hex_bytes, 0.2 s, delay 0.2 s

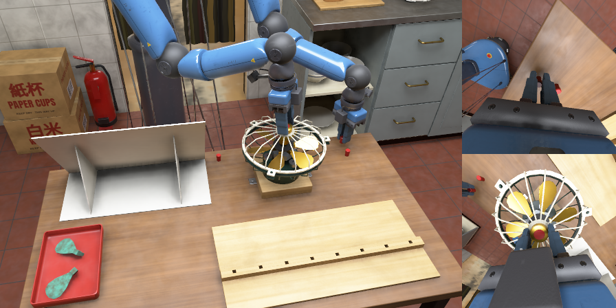R 141 699 897, 13 99 -6, -41 0 -91, 37. L 360 869 1052, 0 100 0, 53 0 -85, 13. Base. Camera 901, -1 67 75, 100 1 0

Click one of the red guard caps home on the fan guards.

7F37FE853800800800FEB800800800800800800FFF800800800
